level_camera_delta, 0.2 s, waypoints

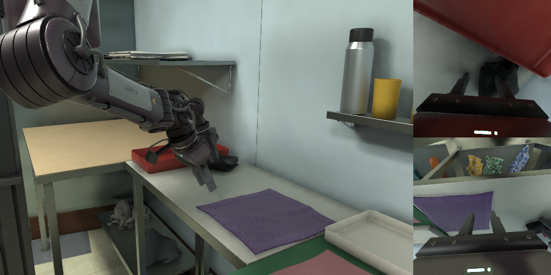R 0 306 771, 38 89 24, -53 0 85, 36. L 16 364 1102, 27 96 7, 56 -21 80, 60. Base. Camera 388, 0 24 97, 100 0 0

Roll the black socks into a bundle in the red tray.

R500500500 L499503500500500500499 B500500500
